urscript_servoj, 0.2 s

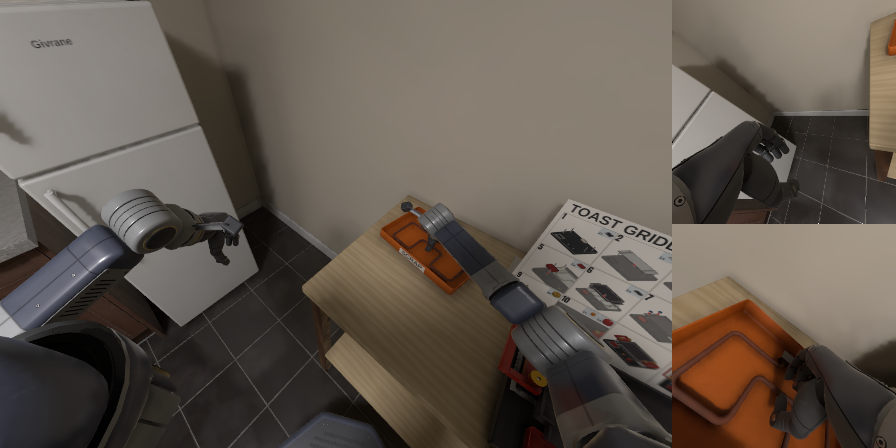R joints 16 59 -66 53 15 -73 72, 676 -188 17, 2 -2 -100, 82 -58 3, 13, tips 17 27 106, 17 66 108, 6 43 74, -10 41 65, -22 39 59. L joints 90 72 -76 127 57 -85 43, 399 334 191, 0 0 -100, -98 -22 0, 40, tips 15 -20 124, 21 -74 125, 4 -75 125, -12 -75 122, -27 -77 110. Torso joints 625. Base. Camera 113 19 628, 69 15 -71, 21 -98 0
servoj([0.2838, 1.0225, -1.1567, 0.9235, 0.2554, -1.2810, 1.2629]) # right
rq_move(221) # right
set_thumb([0.017, 0.027, 0.106]) # right
set_index([0.017, 0.066, 0.108]) # right
set_middle([0.006, 0.043, 0.074]) # right
set_ring([-0.010, 0.041, 0.065]) # right
set_little([-0.022, 0.039, 0.059]) # right
servoj([1.5687, 1.2521, -1.3343, 2.2197, 0.9916, -1.4757, 0.7444]) # left
rq_move(150) # left
set_thumb([0.015, -0.020, 0.124]) # left
set_index([0.021, -0.074, 0.125]) # left
set_middle([0.004, -0.075, 0.125]) # left
set_ring([-0.012, -0.075, 0.122]) # left
set_little([-0.027, -0.077, 0.110]) # left
set_torso([0.625])
set_base([0.000, 0.000, 0.0000])

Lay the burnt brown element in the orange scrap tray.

servoj([0.3130, 1.0627, -1.1371, 1.0240, 0.2818, -1.3855, 1.2333]) # right
rq_move(245) # right
set_thumb([0.017, 0.032, 0.105]) # right
set_index([0.018, 0.061, 0.106]) # right
set_middle([0.006, 0.044, 0.073]) # right
set_little([-0.021, 0.039, 0.059]) # right
servoj([1.5684, 1.2536, -1.3316, 2.2202, 0.9942, -1.4772, 0.7448]) # left
rq_move(149) # left
set_index([0.021, -0.074, 0.126]) # left
set_middle([0.004, -0.074, 0.126]) # left
set_ring([-0.012, -0.074, 0.122]) # left
set_base([0.000, 0.000, 0.0001])
